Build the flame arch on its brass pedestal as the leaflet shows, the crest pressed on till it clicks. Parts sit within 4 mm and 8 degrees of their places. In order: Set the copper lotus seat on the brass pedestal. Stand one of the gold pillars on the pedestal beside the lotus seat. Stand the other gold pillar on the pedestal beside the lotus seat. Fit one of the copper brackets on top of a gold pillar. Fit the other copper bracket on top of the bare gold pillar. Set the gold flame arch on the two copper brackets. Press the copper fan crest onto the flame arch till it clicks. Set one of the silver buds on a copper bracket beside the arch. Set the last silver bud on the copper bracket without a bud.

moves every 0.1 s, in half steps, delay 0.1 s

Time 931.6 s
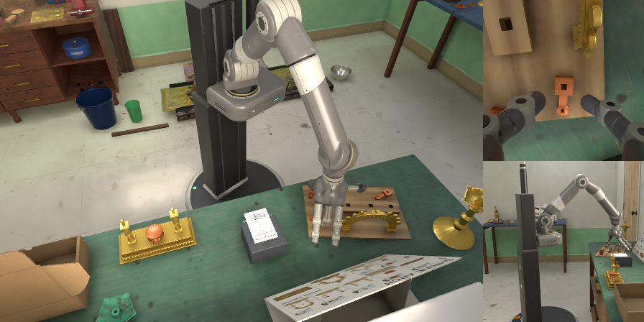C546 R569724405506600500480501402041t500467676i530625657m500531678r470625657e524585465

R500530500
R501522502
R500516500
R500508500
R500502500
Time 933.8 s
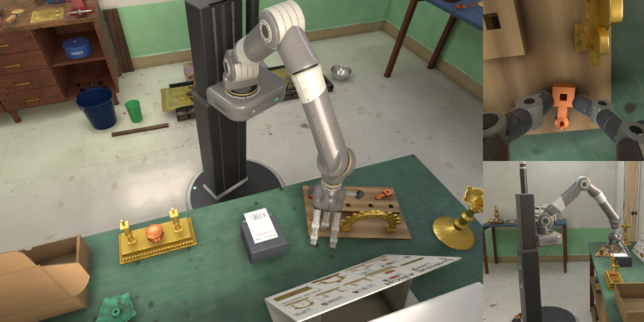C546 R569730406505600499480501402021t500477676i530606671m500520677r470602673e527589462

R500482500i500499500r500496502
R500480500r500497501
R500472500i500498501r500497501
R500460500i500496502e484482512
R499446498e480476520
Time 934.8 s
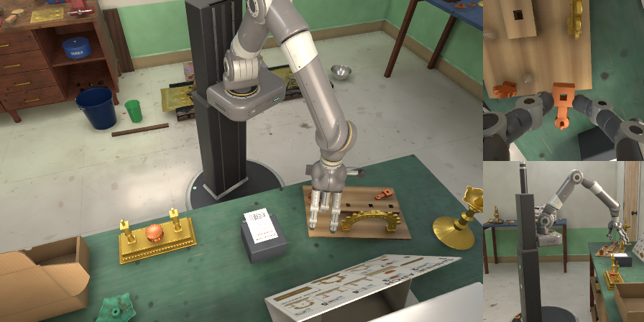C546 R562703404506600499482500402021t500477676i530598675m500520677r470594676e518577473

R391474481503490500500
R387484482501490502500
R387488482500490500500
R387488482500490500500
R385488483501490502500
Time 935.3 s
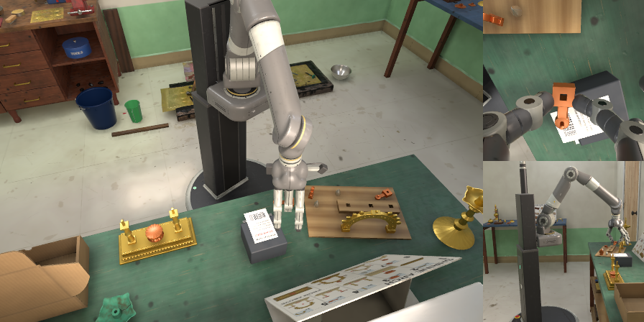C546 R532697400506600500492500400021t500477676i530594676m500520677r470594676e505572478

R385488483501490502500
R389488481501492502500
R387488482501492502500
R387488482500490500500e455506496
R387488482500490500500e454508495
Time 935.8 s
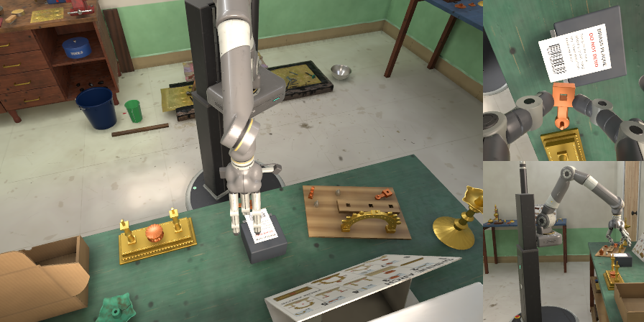C546 R500694395505600501501501400021t500477676i530594676m500520677r470594676e494572478

R385488483501490502500e457510492
R387488482501490502500
R389488481498492501500
R387490482498492501500
R385488483500490500500
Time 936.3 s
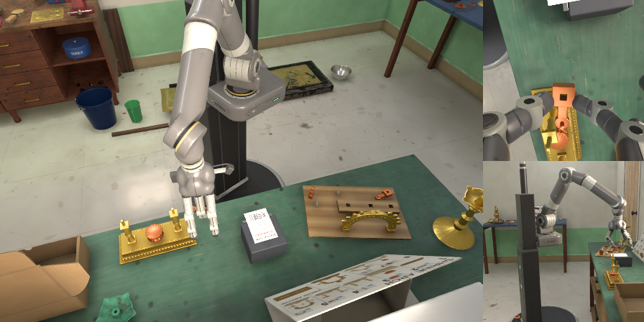C546 R468690390505600501511501401021t500477676i530594676m500520677r470594676e481575476

R387488482500490500500
R387488482500490503500
R388488483500490503500
R390488482500492500500
R394490484500492500500
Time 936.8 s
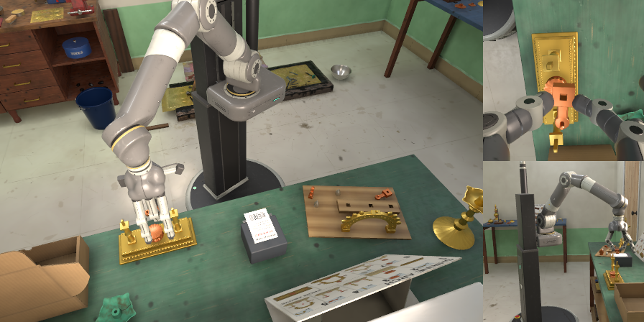C546 R436687386505600502521501402021t500477676i530594676m500520677r470594676e469583471

R404494484498492501500
R415496486500492503500
R429504488500494503500
R444516492498496501500
R464522495
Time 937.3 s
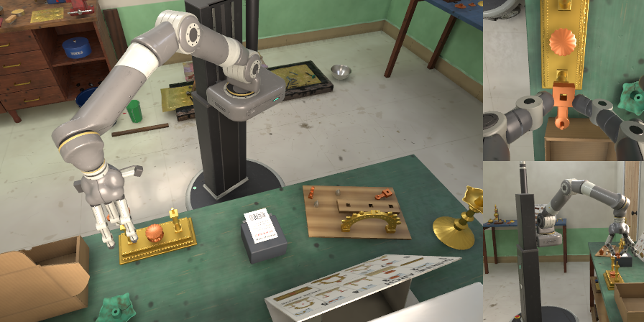C546 R412687382504600502527501404021t500477676i530594676m500520677r470594676e457595465

R483526497500498500500
R497522500
hold
hold
hold
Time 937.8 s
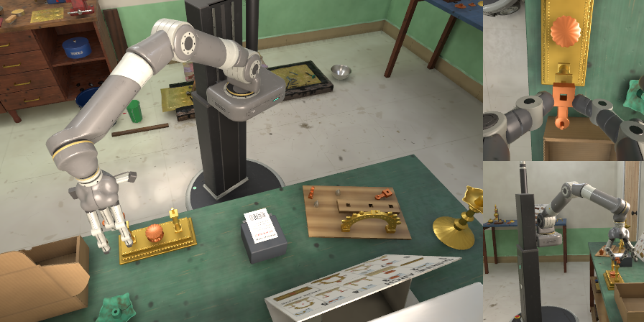C546 R408692382505600503529501404021t500477676i530594676m500520677r470594676e454600463

hold
R502502499498500501500m500485495
R503504500498500504500
R501508502
R501510502
R500510500
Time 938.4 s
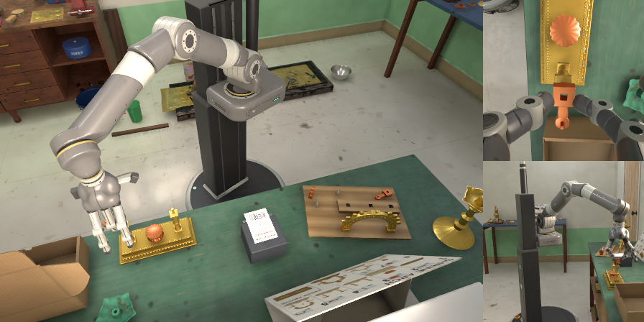C546 R409693382503600502529501404021t500477675i530594676m500521678r470594676e455598463

R500510500
R500510500
R500510500
R501510502
R501510502
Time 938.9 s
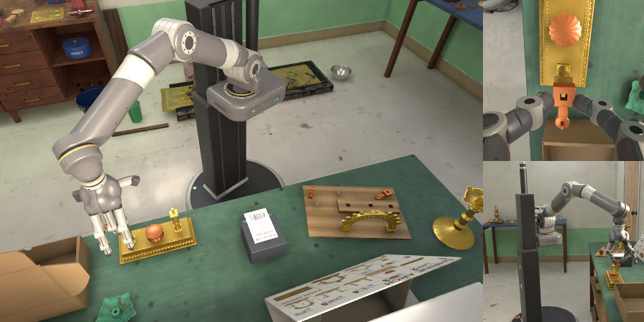C546 R409696382503600502529501404021t500477675i530594676m500521678r470594676e454599463

R500510500
R500510500
R500510500
R500510500
R500508500
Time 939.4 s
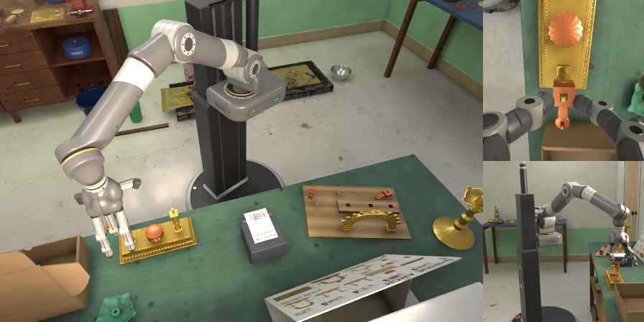C546 R409699382503600502529501404021t500477675i530594676m500521678r470594676e454600462

hold
R500500500
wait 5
R501500502t500507498m500489497
Rt500502499m500497499
Rt500499500m500501500
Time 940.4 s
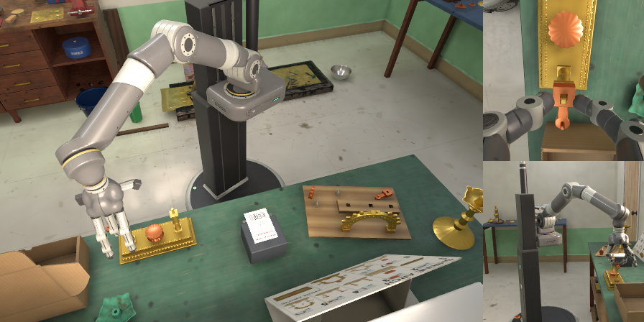C546 R409700382503600502529501404021t500477676i530594676m500521678r470594676e454600462

Rt500497500m500502500
Rt500496500m500503500
Rt500495500i500504498m500505500r500504498
Rt500495500i500515493m500505500r500515492
Ri500522488r500517491
Ri500519488m500502500r500516490
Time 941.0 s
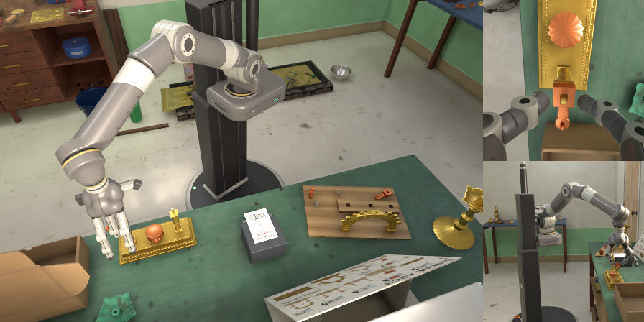C546 R409700382503600502529501404034t500471676i530603672m500527678r470603672e454600462

Ri500515489r500514490
Rt500499500i500510492r500512491
hold
Ri500503497r500506496
hold
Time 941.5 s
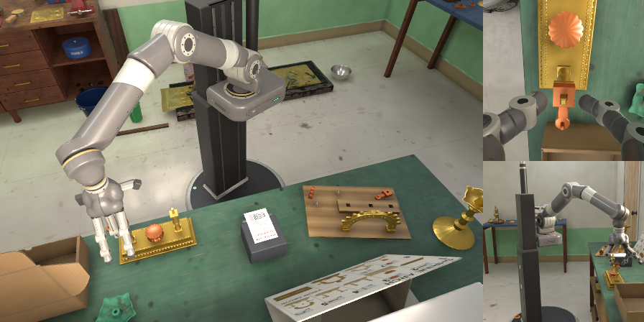C546 R409700382503600502529501404036t500469676i530623658m500529678r470622659e454600462

Ri500501499
R500498500t500498500m500502500
R500492500r500501499
R500486500
R500478500r500502498
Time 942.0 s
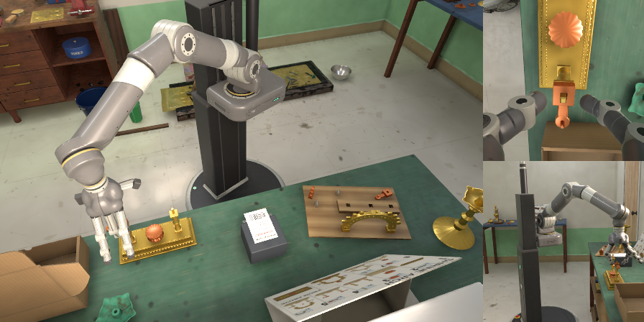C546 R409699382503600502529501404039t500468676i530624657m500530678r470623659e454600462

R502470499
R503462500
R514456505
R543460511500498500500
R572472516500496500500r500503497
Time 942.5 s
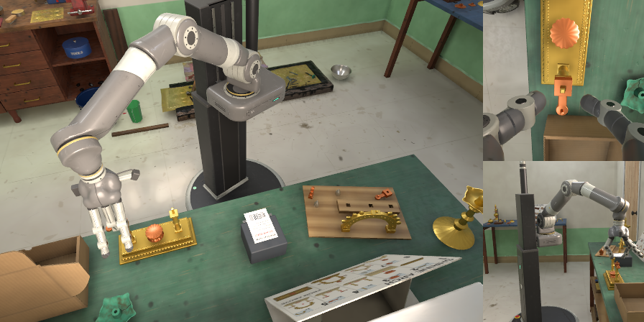C546 R411689382503600501529501404040t500467676i530624657m500530678r470623659e456596464

R595486521500494500500
R609498526500494500500
R614504530502494499500
R617504528502494499500
R617506528502494499500
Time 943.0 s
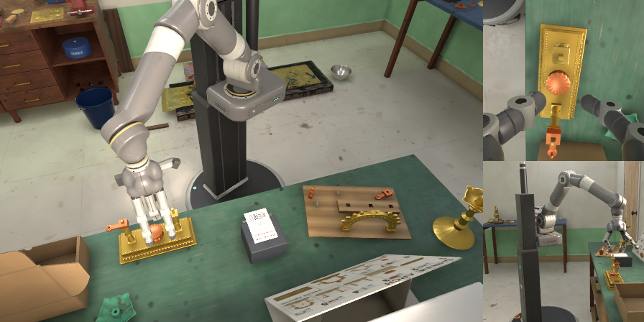C546 R440687389503600501534500406040t500467676i530624657m500531678r470622659e469581472

R616506529502492499500
R616506529502492499500
R616506529502494499500
R617506528502494499500e533478525
R617506528499492498500
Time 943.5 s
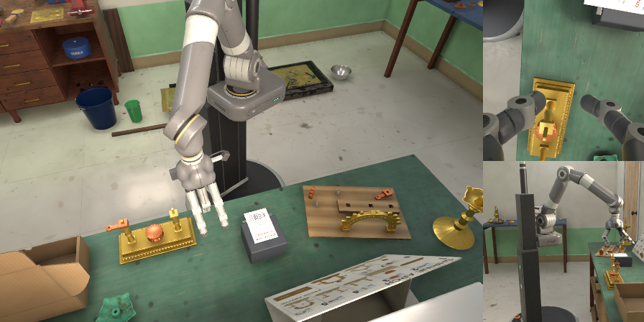C546 R472689396503600502540501408040t500467676i530624657m500531678r470622659e482572480

R616506529499492498500
R617506530502494499500
R617506528502494499500
R616506526502492499500
R616506529502492499500
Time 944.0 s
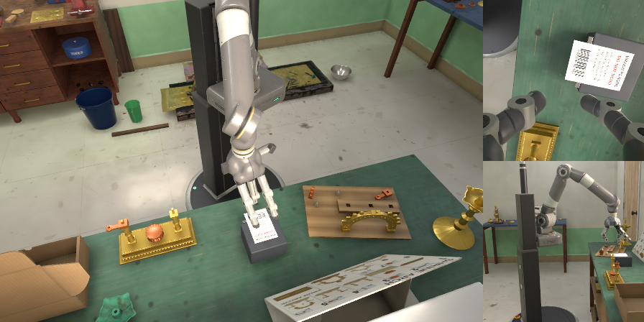C546 R505691404503600502546500411040t500467676i530624657m500531678r470622659e492568485

R616506529502494499500
R617506528499492498500
R616508529499492498500
R616506529500494497500
R617506528502494499500
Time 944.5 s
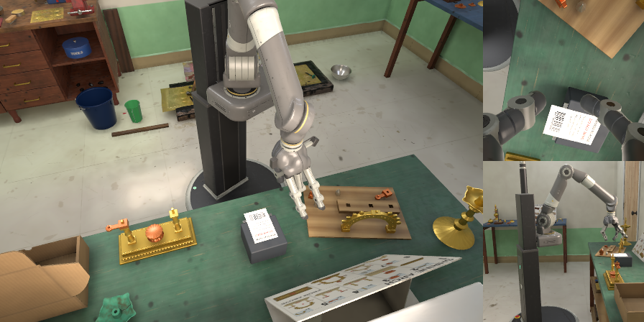C546 R538693411503600502552500415040t500467676i530624657m500531678r470622659e502568485

R616506529500492500500e533512483
R617506528499492498500
R615506527500494497500
R617506528500492497500
R616508529499492498500
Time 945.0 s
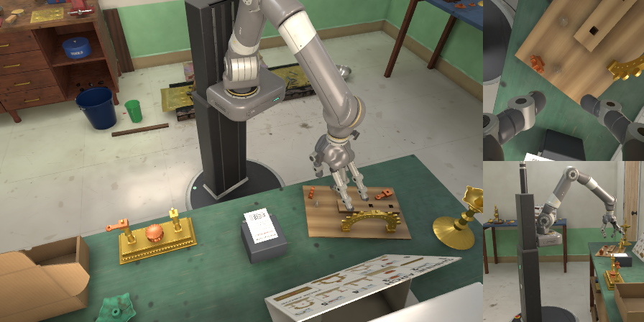C546 R571695419503600503558501418040t500467676i530624657m500531678r470622659e513571480

R616506529499494498500
R616506529499494498500
R616506529500492500500
R616506529502492499500
R615508527500492497500
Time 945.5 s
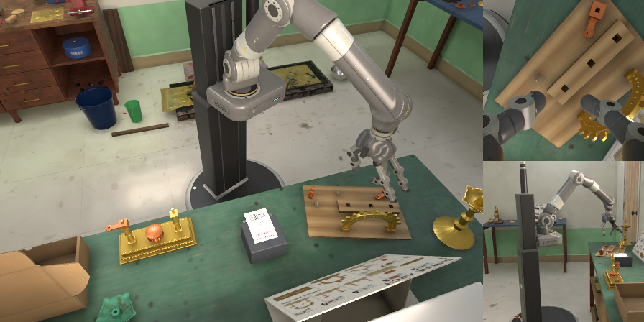C546 R604696427503600504563501423040t500467676i530624657m500531678r470622659e529579475

R612514527499494498500
R601526525499494498500
R579542519
R553554511499496498500
R526558505e523534483
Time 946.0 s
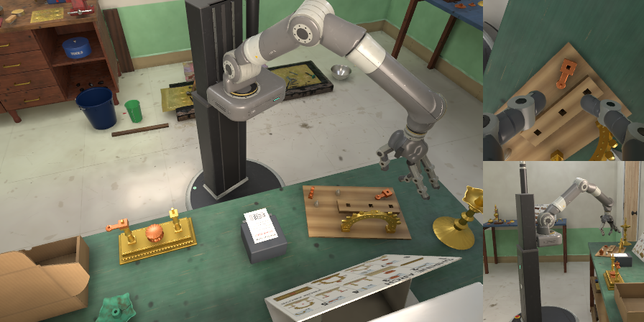C546 R630704433502600504567501426040t500467676i530624657m500531678r470622659e548592472

R510556503
R500544500
R499530498
R499514498
hold
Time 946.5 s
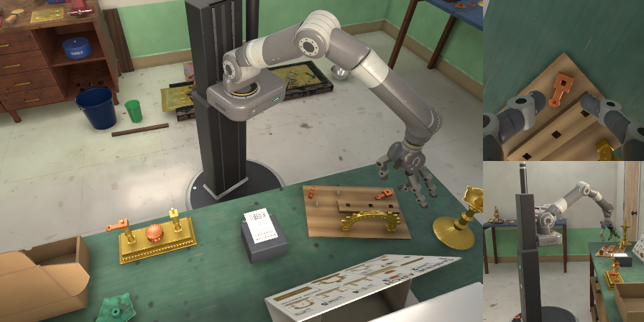C546 R633716433503600504568501427040t500467676i530624657m500531678r470622659e553599469

hold
hold
R500518503
R500536503
R501544502
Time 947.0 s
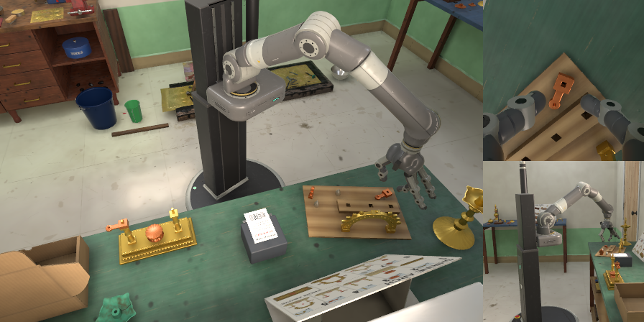C546 R633719434503600504568501427040t500467676i530624657m500531678r470622659e553600468

R501542502500502497500
R500536503
R500528500500500500500
R500522500
R500518500
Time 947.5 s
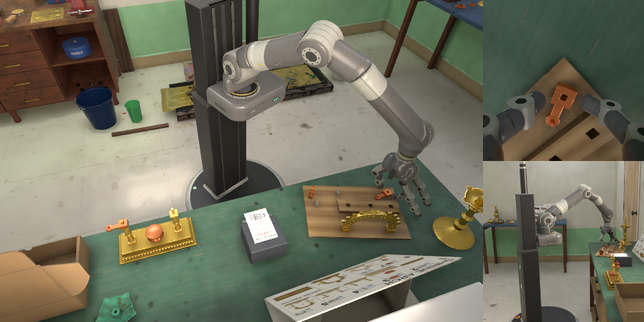C546 R633729434504600504567501426040t500467676i530624657m500531678r470622659e556605466

hold
hold
R500504503
hold
hold
Rt500504500m500496500r500502498
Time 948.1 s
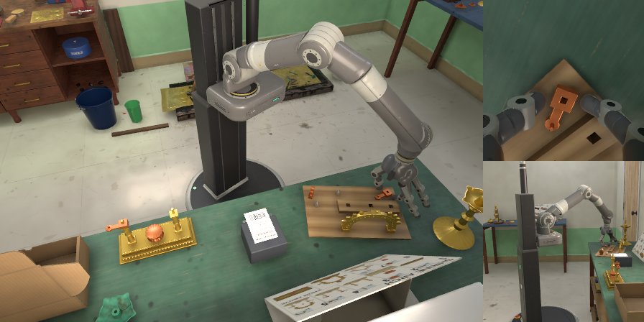C546 R633730434504600504567500426040t500467676i530624657m500531678r470622659e556606466

Rt500511500m500488500
Rt500512500
Rt500501500m500499500
Rt500504499i500498502m500494498r500502498
Rt500508497i500494505m500487495r500498502
Rt500511497i500493506m500483494r500494505
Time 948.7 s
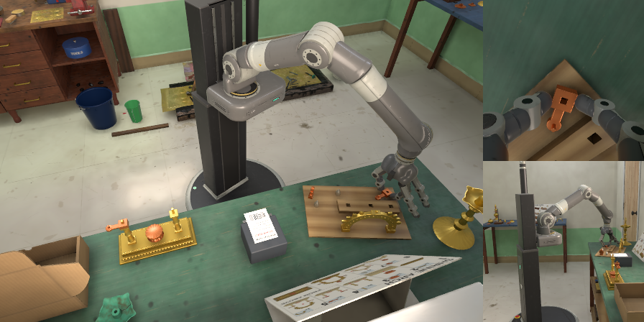C546 R633730434504600504567500426026t500474676i530624657m500523678r470621660e556606466

Rt500511497i500492506m500486495r500492506
Rt500512496i500492506m500486495r500492506
Ri500492506r500493505
Ri500492505m500485495r500493504
Ri500492505r500494504
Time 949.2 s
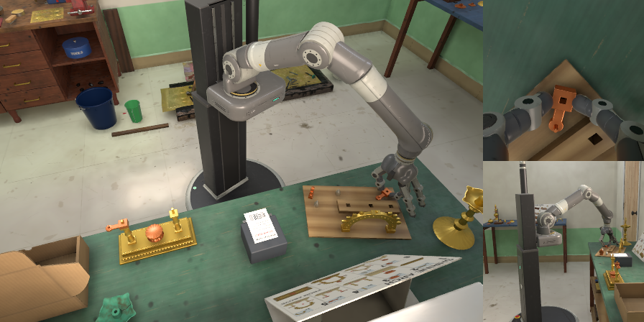C546 R633730434503600504567501426022t500476675i530613666m500520677r470611668e556606466

R502500499i500492505r500495503
R502496499i500492505r500494503
R502490499i500492504r500497502
R500482500i500493503r500497502
R500478500i500495502r500497501
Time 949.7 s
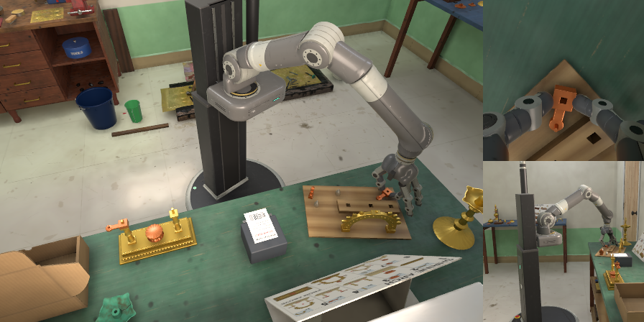C546 R633730434504600504567501426021t500476675i530600674m500521677r470602673e556606466

R500476500i500497502r500499500
R498466501i500498501r500499500
R497452500r500497501
R496434498500502500500
R488422497500506500500
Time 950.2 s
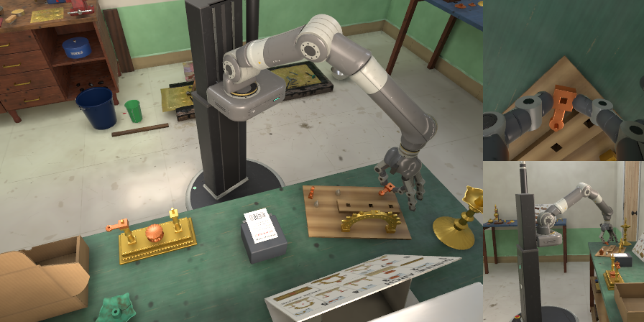C546 R633721434504600504567500426021t500476675i530595676m500521677r470599674e554601468

R462416493500520500500r500497501
R435422486500534500500
R415444479501544502500e437442519
R405470476501550502500
R403486477501552502500
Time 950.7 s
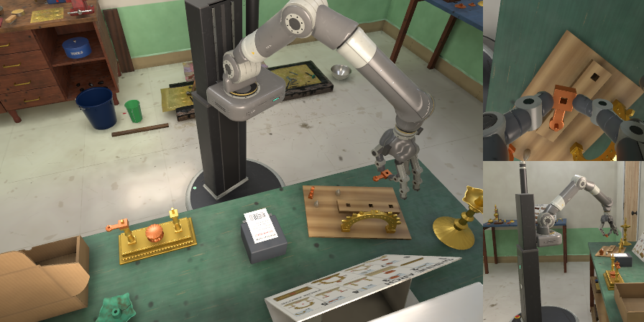C546 R620701431505600502548499412021t500476675i530595676m500521677r470595676e541585474

R402490478501552502500
R402492478501550502500
R401492477500550500500
R402490478500550500500
R403490480501550502500
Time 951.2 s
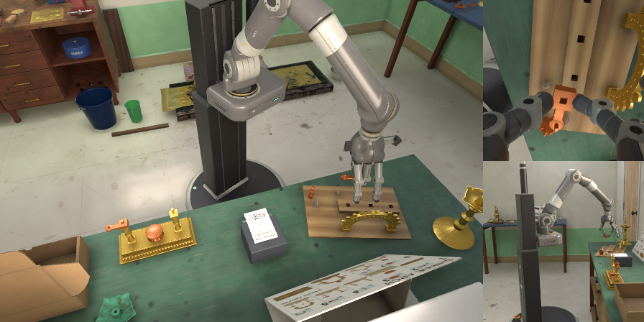C546 R592698425506600500499500400021t500476675i530595676m500521677r470595676e527574481

R403490477501552502500
R402490475501552502500
R402490478501550502500
R402492478498550501500
R403492477498550501500
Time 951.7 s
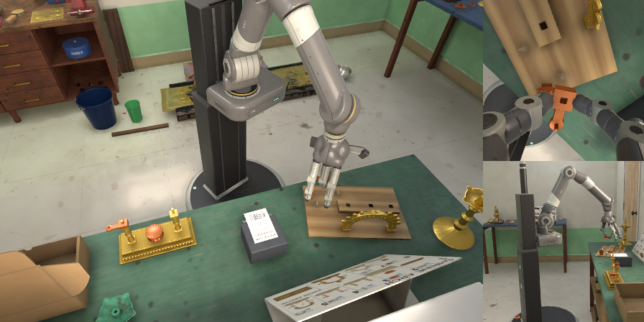C546 R565695419505600498451500413021t500476675i530595676m500521677r470595676e518568488

R403490477501550502500
R403490477501552502500
R402492478501552502500
R403490480500550500500
R403490477498550501500
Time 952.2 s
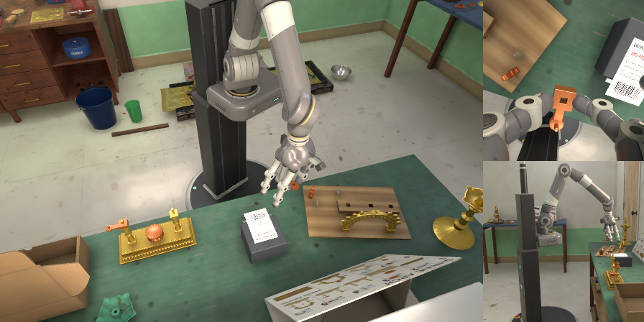C546 R538693413503600495415500447021t500476675i530595676m500521677r470595676e511565492

R403490477500550503500
R405492479501550502500e478500494
R405492479501550502500
R403490477500550503500
R403490477498550501500
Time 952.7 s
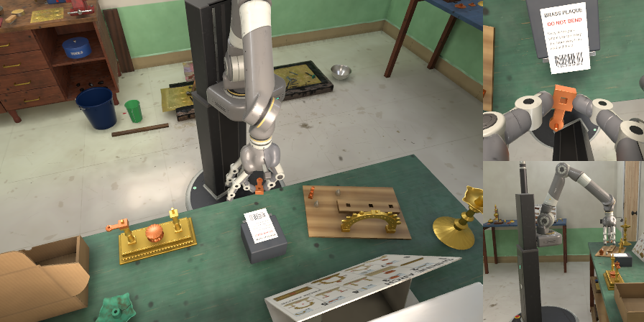C546 R510690407500600495400500494021t500476675i530595676m500521677r470595676e506565492

R403490477500552500500
R403490477501552502500
R403492477500550503500
R403492477498550501500
R403490477500550500500
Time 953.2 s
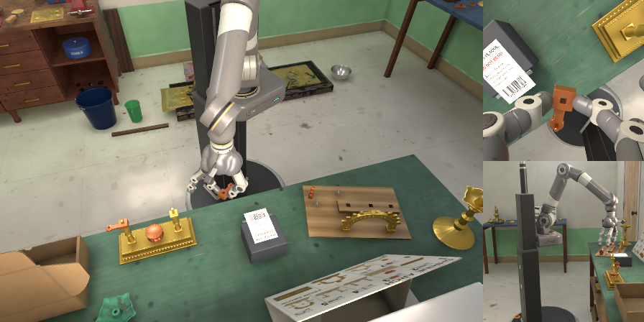C546 R483688401497600495410499543021t500476675i530595676m500521677r470595676e502567487

R406492477501550502500
R412494478500546503500
R420496482498542501500
R429500485498536501500
R442510486500530500500e480520473
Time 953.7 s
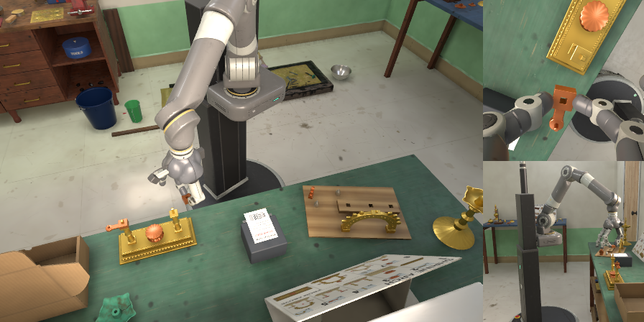C546 R457686395495600497438499579021t500476675i530595676m500521677r470595676e498572477

R456520488500524500500
R474526495498514501500
R492526499
R500516500
hold
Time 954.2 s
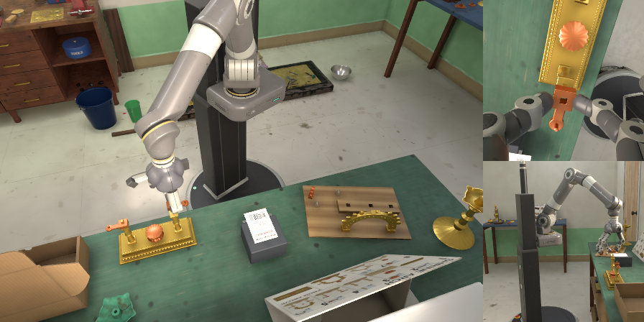C546 R447691393495600498454500589021t500476675i530595676m500521677r470595676e494577471

hold
hold
hold
hold
R500502503502502496500
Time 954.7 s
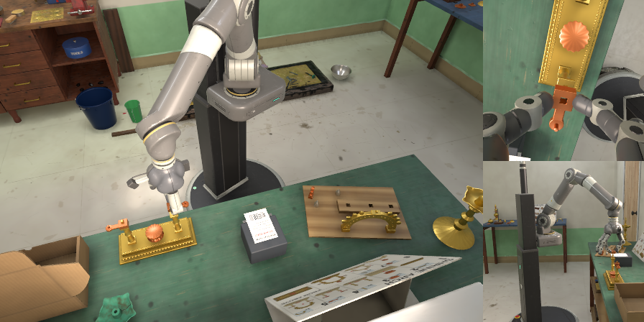C546 R447692393495600498454500589021t500476675i530595676m500521677r470595676e494577471

R498504504504504492500
R497508502
R498510501
R501510502
R500510500
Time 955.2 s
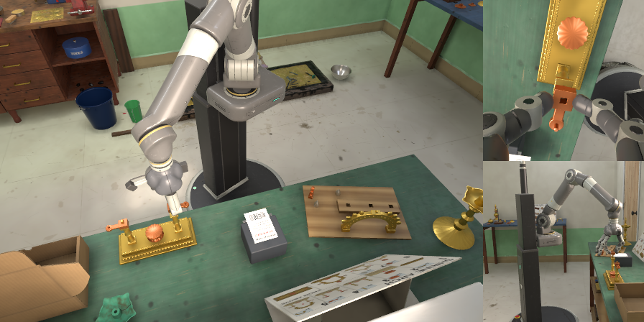C546 R447694394498600500455500589021t500476675i530595676m500521677r470595676e493578469

R500510500
R500510500
R500510500
R500510500
R500510500
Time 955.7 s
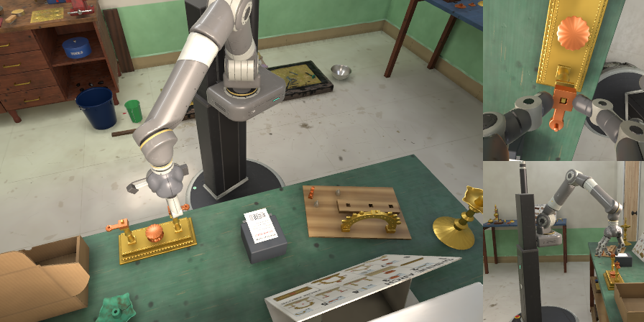C546 R447697394498600500455500589021t500476675i530595676m500521677r470595676e492579468

R500510500
R500510500
R501510502
hold
hold
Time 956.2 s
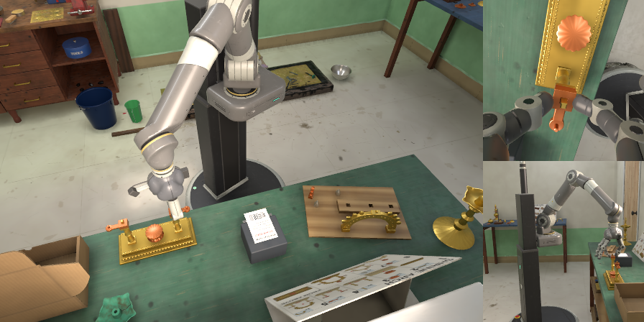C546 R447700394498600499455500589021t500476675i530595676m500521677r470595676e492580467

hold
Rt500508498m500488496
Rt500503499m500496499
Rt500499500m500501500
Rt500498500m500502500
Rt500497500m500503500
Rt500496500m500504500
Rt500495500i500514492m500505500r500514493
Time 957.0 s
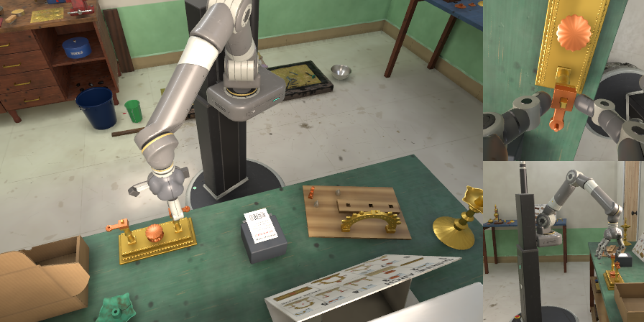C546 R447700394498600499455500589027t500473675i530595676m500524678r470595676e492580467

Ri500520489m500504500r500520489
Ri500520488r500520488
Ri500517488m500502500r500516489
Ri500511491r500511491
Rr500507494
